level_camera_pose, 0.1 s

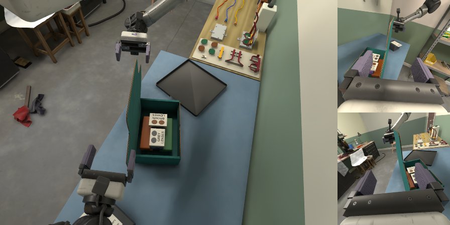R -109 459 152, 9 2 100, 100 3 -9, 94. L -94 455 516, 2 2 -100, -100 -4 -2, 94. Base. Camera 723, 7 85 53, 100 -8 0
R473615288509502600600503491094 L476614379502502400400496498094 B500500500

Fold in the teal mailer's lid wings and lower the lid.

R473615288508500600600503492094 L475615379502501400400497498094
